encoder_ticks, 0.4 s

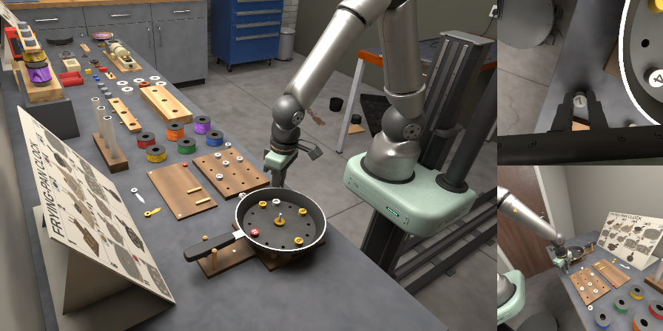R joints 29 17 21 128 -11 37 -117, 419 -71 24, 0 0 -100, 89 45 -1, 18. Torso joints 452. Camera 915 482 600, -48 -67 -57, -84 54 6
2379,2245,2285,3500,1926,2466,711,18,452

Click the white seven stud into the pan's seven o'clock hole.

2363,2179,2286,3471,1976,2553,811,0,452
